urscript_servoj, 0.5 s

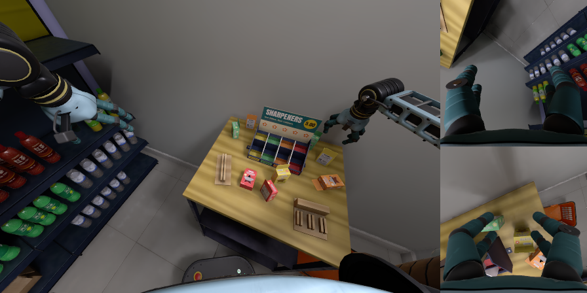R joints 85 76 -88 83 -104 75 -28, 520 -529 131, 23 -19 -95, -79 -61 -7, 61, tips 19 -39 131, 19 38 131, -19 39 131, -19 -38 131. L joints 82 65 -55 120 83 -105 -28, 461 270 292, 34 3 -94, -20 98 -4, 112, tips 19 66 131, 19 -66 131, -19 -66 131, -19 66 131. Torso joints 729. Base. Camera 130 -9 574, 64 -7 -77, -10 -99 0
servoj([1.4797, 1.3328, -1.5345, 1.4533, -1.8088, 1.3067, -0.4921]) # right
rq_move(116) # right
set_thumb([0.019, -0.039, 0.131]) # right
set_index([0.019, 0.038, 0.131]) # right
set_middle([-0.019, 0.039, 0.131]) # right
set_ring([-0.019, -0.038, 0.131]) # right
servoj([1.4321, 1.1336, -0.9632, 2.0872, 1.4530, -1.8287, -0.4909]) # left
rq_move(0) # left
set_thumb([0.019, 0.066, 0.131]) # left
set_index([0.019, -0.066, 0.131]) # left
set_middle([-0.019, -0.066, 0.131]) # left
set_ring([-0.019, 0.066, 0.131]) # left
set_torso([0.729])
set_base([0.000, 0.000, 0.0000])

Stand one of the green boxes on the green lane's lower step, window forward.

servoj([1.4231, 1.4192, -1.4806, 1.4632, -1.5653, 1.1878, -0.0700]) # right
rq_move(112) # right
set_index([0.019, 0.040, 0.131]) # right
set_ring([-0.019, -0.040, 0.130]) # right
servoj([1.4320, 1.1326, -0.9638, 2.0856, 1.4520, -1.8284, -0.4916]) # left
set_base([0.000, 0.000, 0.0002])
